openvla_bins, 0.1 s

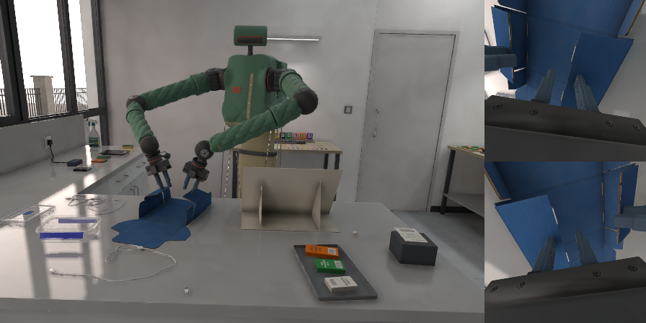R -368 118 1534, 34 93 10, 89 -29 -35, 34. L -249 129 1500, -38 87 32, 88 45 -17, 34. Base. Camera 590, 2 -97 -23

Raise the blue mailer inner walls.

131 130 128 128 128 127 79 125 129 129 128 128 129 78 128 128 128
